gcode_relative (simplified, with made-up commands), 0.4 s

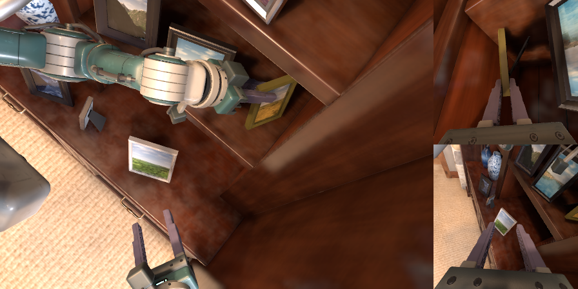R 350 -45 450, -12 75 -64, 93 32 20, 45. L 561 167 511, 82 17 -55, -32 93 -19, 14. Camera 352 -85 1048, 19 28 -94, 98 -9 17

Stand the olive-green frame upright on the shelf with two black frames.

T2 G91 G1 X29.7 Y20.1 Z-4.1 A-0.5 B0.7 C4.3 S0.0
